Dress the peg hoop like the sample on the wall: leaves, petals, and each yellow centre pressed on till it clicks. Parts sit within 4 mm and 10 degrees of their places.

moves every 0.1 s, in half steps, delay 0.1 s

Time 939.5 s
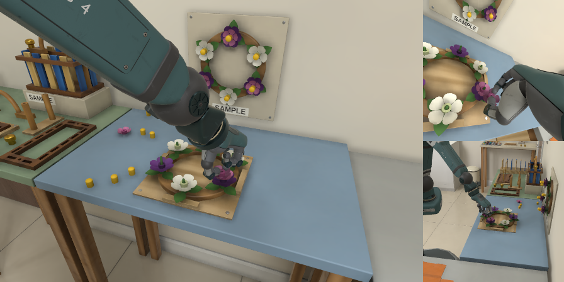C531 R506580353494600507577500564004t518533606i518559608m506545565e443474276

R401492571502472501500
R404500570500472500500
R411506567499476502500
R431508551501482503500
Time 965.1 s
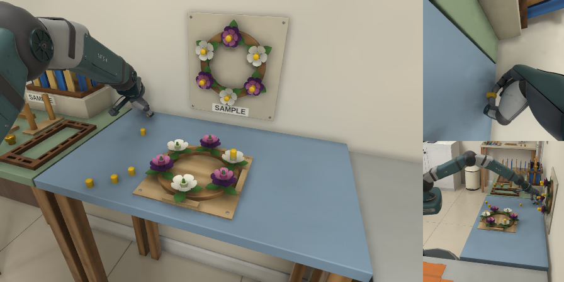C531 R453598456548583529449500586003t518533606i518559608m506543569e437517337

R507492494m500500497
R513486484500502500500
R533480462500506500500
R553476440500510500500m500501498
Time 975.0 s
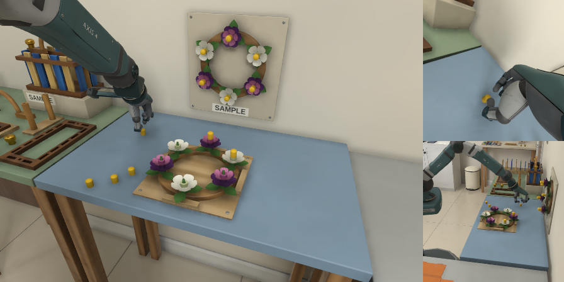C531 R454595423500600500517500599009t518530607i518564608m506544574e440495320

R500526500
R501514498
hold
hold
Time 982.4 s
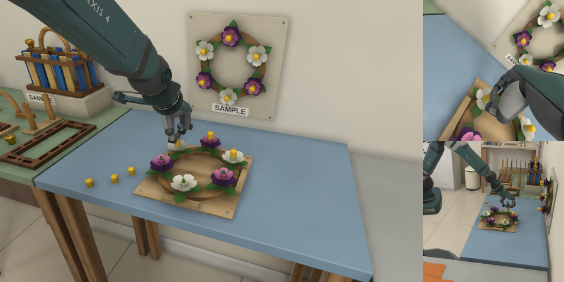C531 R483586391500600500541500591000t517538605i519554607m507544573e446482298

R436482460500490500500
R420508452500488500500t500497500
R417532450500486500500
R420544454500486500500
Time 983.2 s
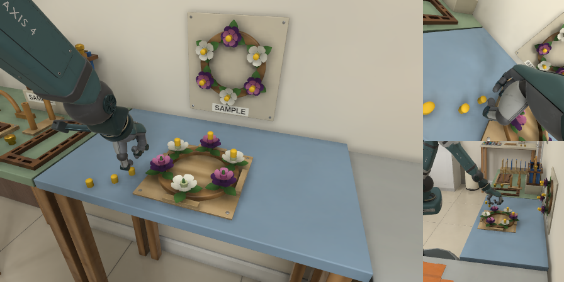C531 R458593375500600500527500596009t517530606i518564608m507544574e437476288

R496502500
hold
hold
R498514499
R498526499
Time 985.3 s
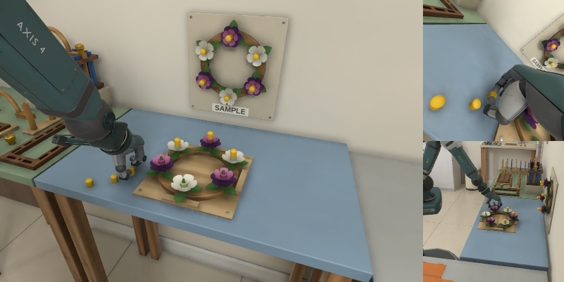C531 R457599375500600500527500596003t518533606i518560608m507544569e438478293

R500496500i501496499m500500497
R507478499
R517456496500504500500m500500497
R539436490500510500500
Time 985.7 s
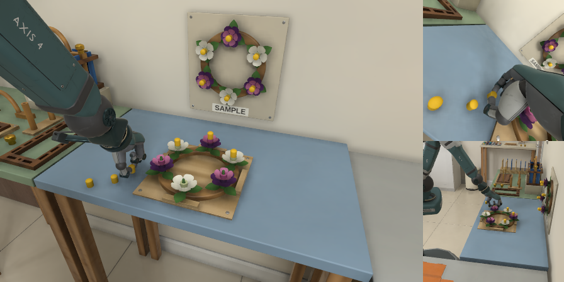C531 R458596375500600500527500596003t518533606i518560608m507544566e438478291

R558426485500514500500
R572432482500518500500
R575448481498518499500
R564474486498514499500
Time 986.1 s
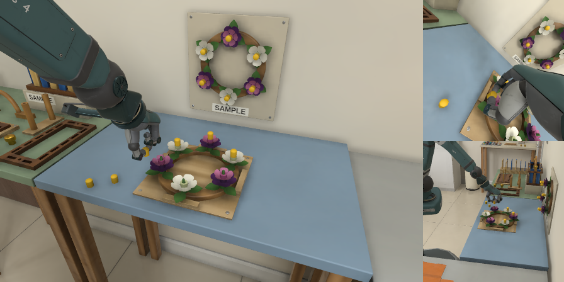C531 R469582372500600500538500593003t518533606i519560608m507544564e437474281

R546494489500510500500
R526504494500506500500
hold
hold
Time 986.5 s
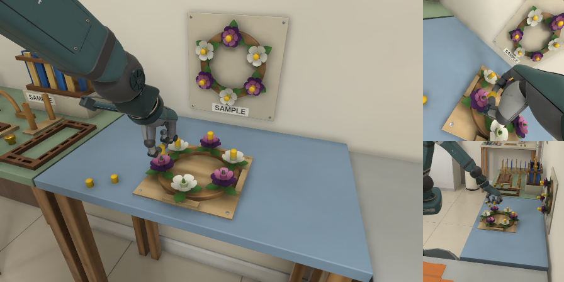C531 R477581370500600500544500590003t518533606i519560608m507544564e438474280

hold
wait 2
R495506502500498500500
R491514507
R493518506500498500500
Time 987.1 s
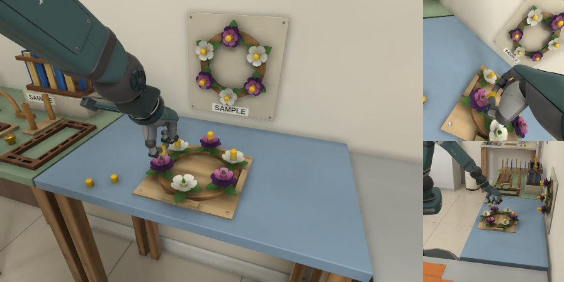C531 R477581370500600500543500590003t518533606i519560608m507544564e438474280

R497516503
R498516499
R498514499
R500508500
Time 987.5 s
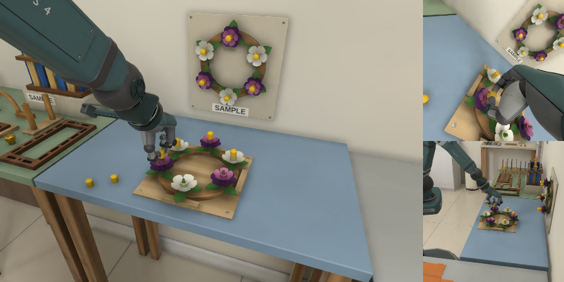C531 R476585371500600500542500591003t518533606i519560608m507544564e439475282

hold
hold
Rt500501500i500498499
Rt500501500i500499500
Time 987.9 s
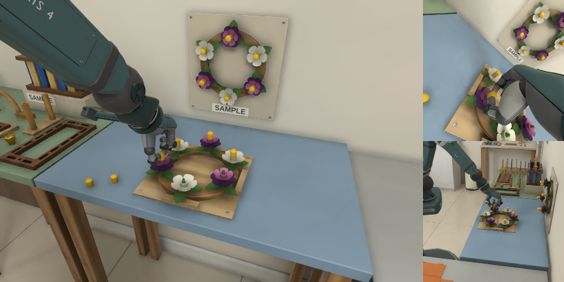C531 R476586371500600500542500591003t518533606i519559608m507544564e439475283

Rt500498500i500502500
Rt500497500i500503500
hold
hold
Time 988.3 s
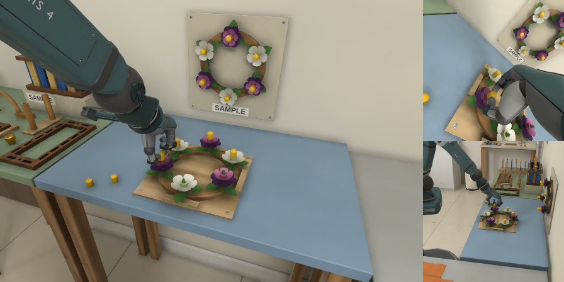C531 R476586371500600500542500591006t518532606i518561608m507544564e439475283

R500492500t500501500i500501500m500499504
R500478500t500501500m500500506
R499474502t500505501i500494500m499500509
R499484502i500494500
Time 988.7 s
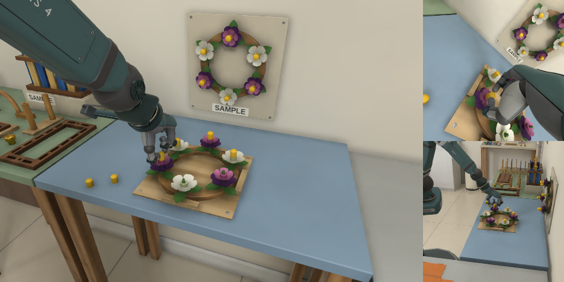C531 R476584371500600500542500591007t518531606i518563608m507543568e439475282

Rt500504500
Ri501494500
Ri501494500m500500501
Rt500497500i501494499
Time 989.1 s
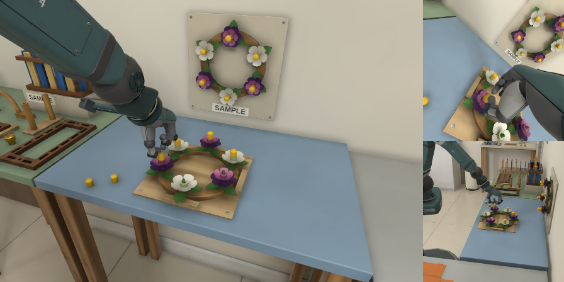C531 R476582371500600500542500591000t518536606i519557609m506543574e438474281

Rt500500499i500498498
Rt500503499i500497498m500500497
R500504500t500504500i500499500m501500500
R500510500t500504501m500500501
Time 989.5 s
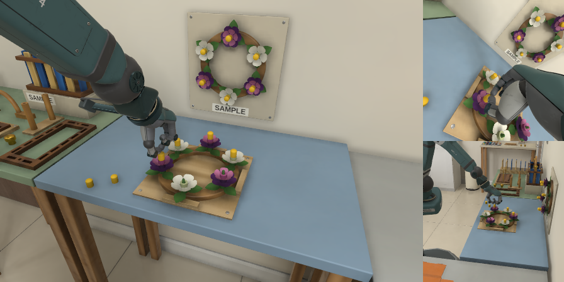C531 R476582371500600500542500591000t518536606i519552607m506543574e438474281

R500514500t500504501
R501516498t500504500
R501522498t500504500
R501528498
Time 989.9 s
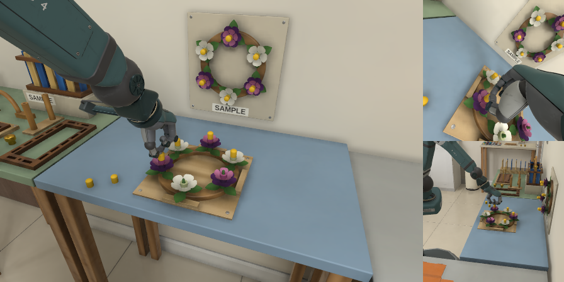C531 R476583371500600501542499591000t518540606i519551607m506543574e439475282

R500528500t500503501
hold
Rt500502501
hold
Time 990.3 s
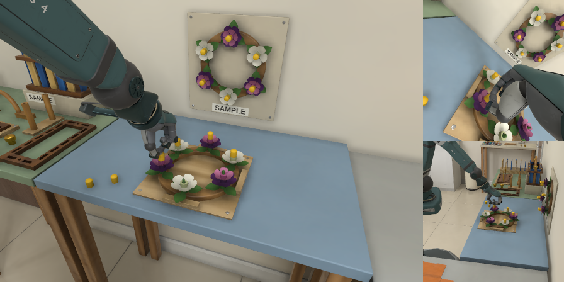C531 R476583371500600501542499591000t518540605i520552606m506543574e439475282

Rt500499501m500500499
R501518498t500498501i499501501
R501502498t500495502i499506502
R486492496498496499500t500492503i498511502
R462488493500490500500t500491502i498512502m500500501
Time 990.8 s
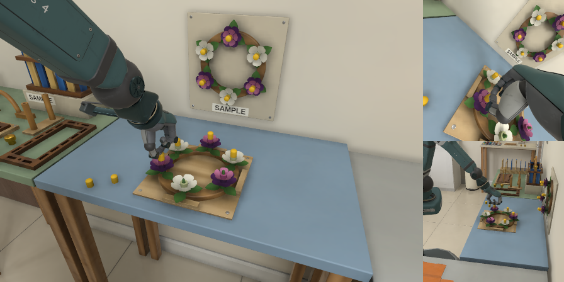C531 R476583371500600500542500591000t517538605i519552606m506543574e439475282

R432494487500486500500
R411508485500480500500
R400524484500478500500
R398538484499476502500
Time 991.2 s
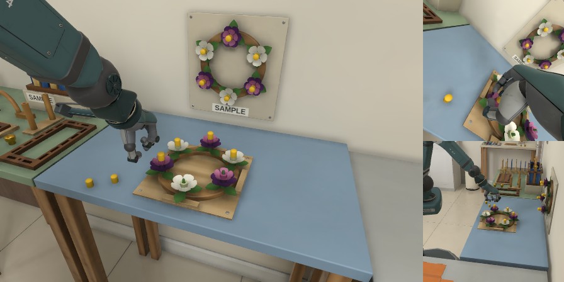C531 R464583369501600500533500594008t517530607i518564608m506543574e435473277

R400542484499476502500
R406540487499478502500
R420530490499480502500
R438520492499486502500
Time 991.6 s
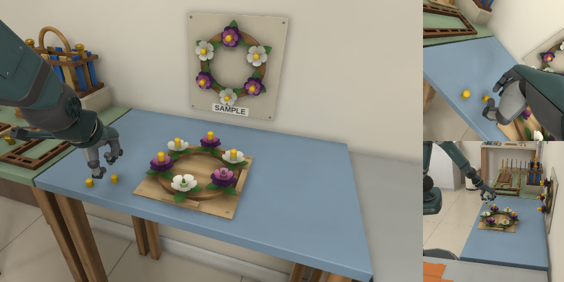C531 R444590365501600500517500599009t517530607i518564608m506543575e432473277

R461512495502492501500
hold
R493502501500498500500
hold
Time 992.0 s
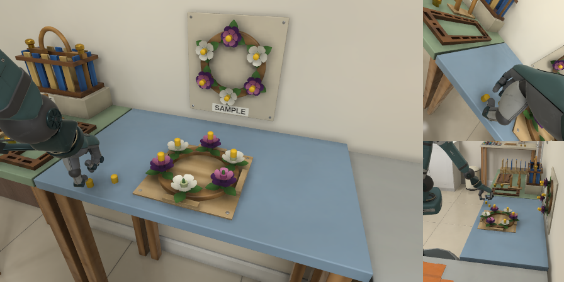C531 R436593364500600501510499600009t517530607i518564608m506543575e431474278

hold
hold
R500512500
R500524500
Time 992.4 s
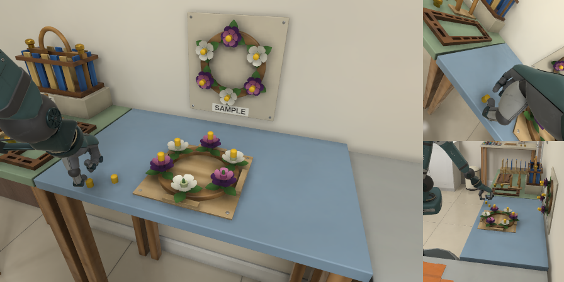C531 R436594364500600500509500600009t517530607i518564608m506543575e431474278

R500528500
R500524500
R500514500
hold
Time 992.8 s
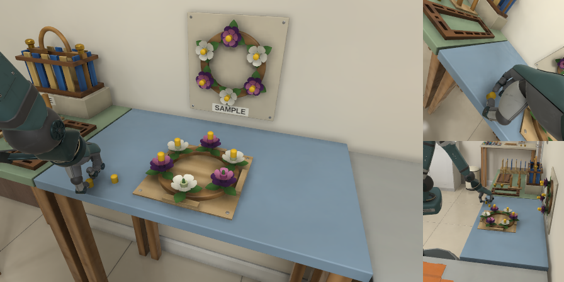C531 R436599364500600500509500600009t517530607i518564608m506543575e432475283

hold
Rt500505500i501495500
hold
Ri501495500
Rt500498499i500499499
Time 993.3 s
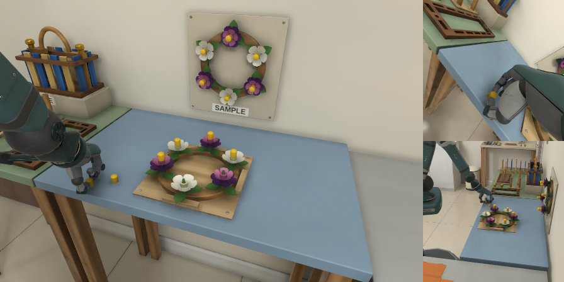C531 R436599364500600500509500600004t517533607i518561608m506543575e432475284

Rt500500498i500497498m500500498
Rt500502498m500500497
Rt501503499m500500497
Rt501503499i501497499m500500497
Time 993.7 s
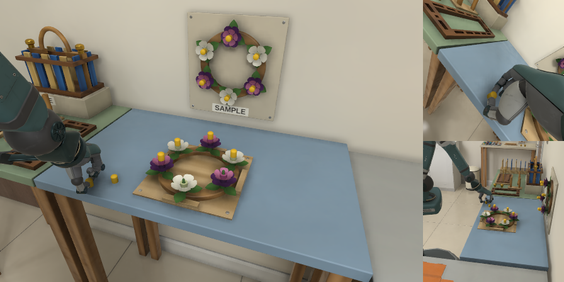C531 R436599364500600500509500600004t517532606i518560607m506543573e432475284

Rt501503499m500500497
Rm500500497
Rm500500497
R502500501
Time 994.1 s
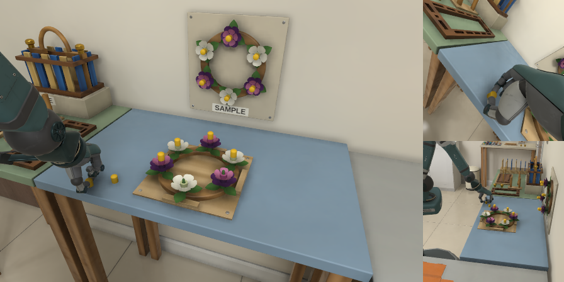C531 R436599364500600500509500600003t518533606i519560608m506543569e432475284

R509492499500504500500i500496498m500500497
R523482497500508500500
R550472490500514500500
R576464484500522500500m500501498
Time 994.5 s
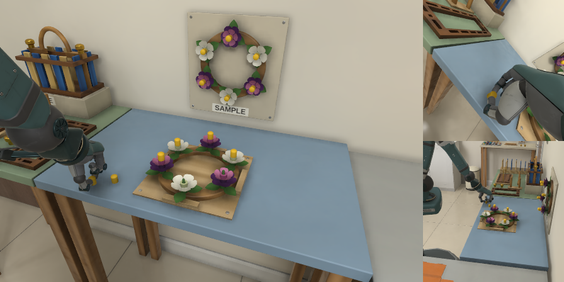C531 R439597364500600500513500599003t518533606i518560608m506544566e432474282

R592460482500526500500
R597456480500526500500
R599454481498526499500
R602454480498526499500
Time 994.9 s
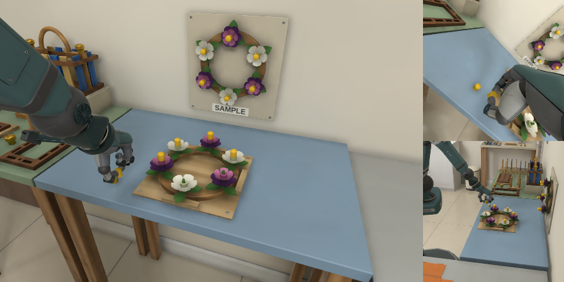C531 R457588360500600500531500595004t518533606i518560608m506544564e433473274

R606464479500528500500
R609476478501528498500
R604492479501526498500
R595504479498522499500
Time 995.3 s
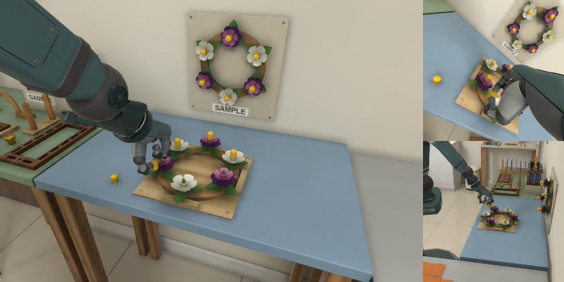C531 R478581357499600500549500587004t518533606i518560608m506544564e434472270

R574510483498516499500
R549512486501510498500
R527508492501506498500
hold
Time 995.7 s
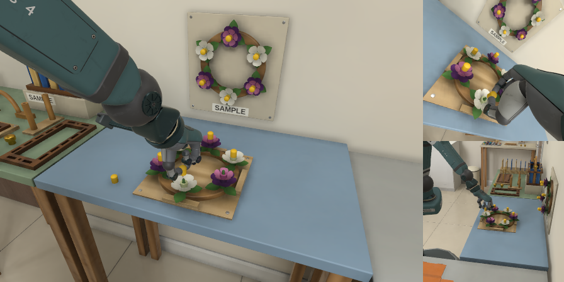C531 R490583354500600500558500581004t518533606i518560608m506544564e438473273

hold
hold
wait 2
R495508502500498500500
R491514505
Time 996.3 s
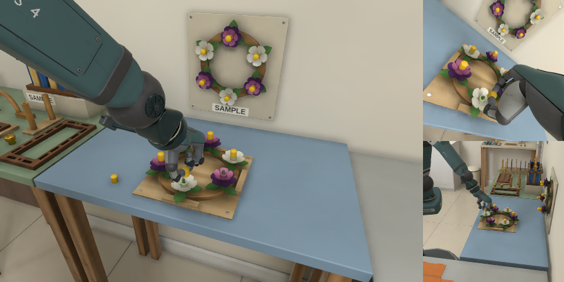C531 R491583354500600500559500581004t518533606i518560608m506544564e438473274

R493518506500498500500
R497518503
R498516499
R500512500
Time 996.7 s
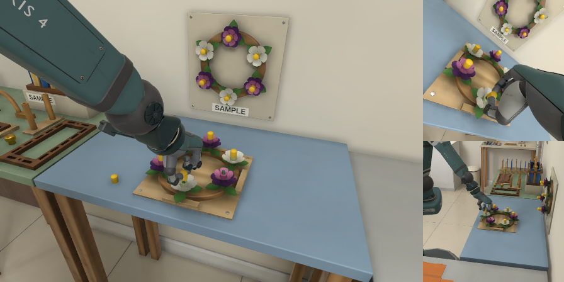C531 R490587355500600500558500582004t518533606i518560608m506544564e440474276

R500508500
hold
hold
Rt499502499i500497499
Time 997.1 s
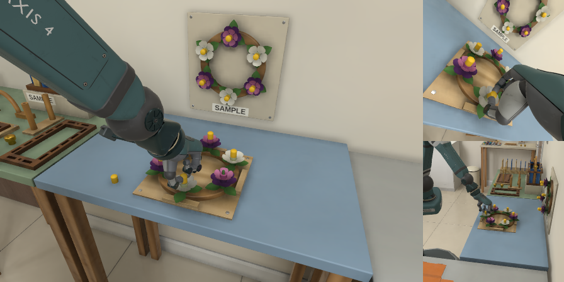C531 R490588354500600500558500582004t518533606i518559607m506544564e440474277

Rt500501500i500499500
Rt500499500i500501500
Rt501497501i500502500
Rt500497500
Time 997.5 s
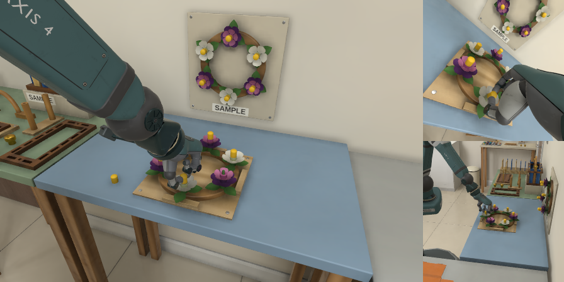C531 R490588354500600500558500582004t518533606i518560608m506544564e440474277

hold
R500496500t500500499i500501500m500500501
R499484502t500501500i500501500m500499505
R501472503m500500506
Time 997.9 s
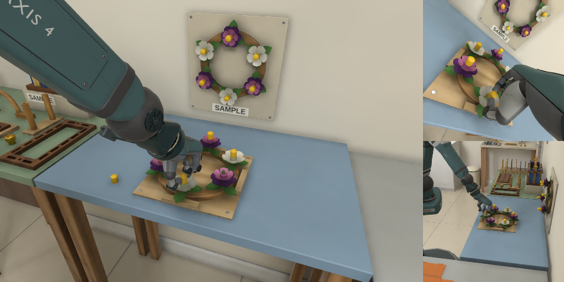C531 R490588354500600500558500582008t518530606i518562608m506544564e440474277

R501476503i500501500m500500506
Rm500500505
R500500500m500499504
Rt499505500i500495500m500500503
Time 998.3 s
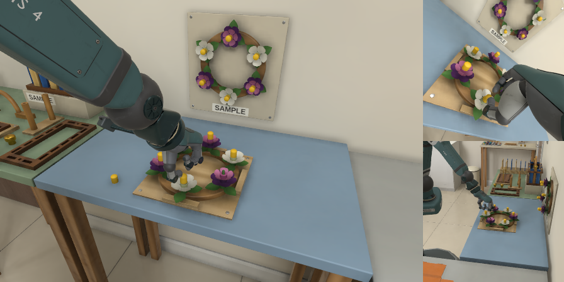C531 R490584355500600500557500582007t518531606i518563608m506544571e439473275

Ri500495500
Ri500495500
Rt500502500i500495500
Ri500495500
